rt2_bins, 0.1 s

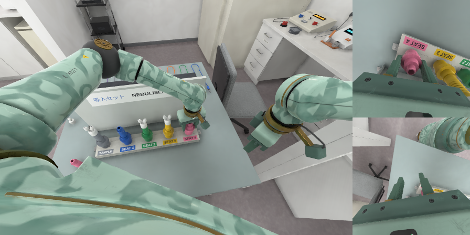R 353 -142 230, 1 0 -100, -87 50 0, 40. L 437 77 76, 0 0 -100, -61 80 0, 49. Base. Head 20 55. Camera 111 25 617, 54 20 -82, 34 -94 0

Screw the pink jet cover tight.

0 128 128 128 128 128 128 162 128 128 128 126 127 90 160 128 128 128 128 128
